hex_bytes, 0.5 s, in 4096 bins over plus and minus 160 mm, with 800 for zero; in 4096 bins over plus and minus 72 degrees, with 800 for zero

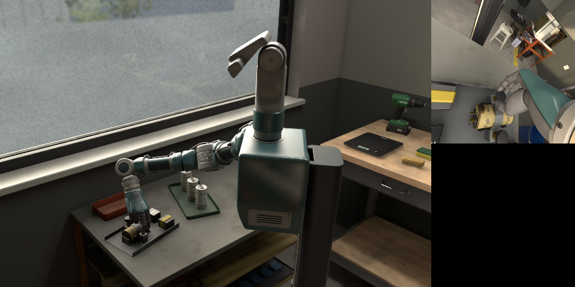R -260 904 1325, 0 100 1, 47 0 -88, 19, tips 16 29 124, 24 63 125, 6 63 125, -10 43 56, -22 41 51. Base. Camera 1800, 0 39 92, 100 -1 0

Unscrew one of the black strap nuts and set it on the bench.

7F17FA7E5804802936BF47EB6AE86A8208CB8387FE8BC8458008008008008008008007FE7FF
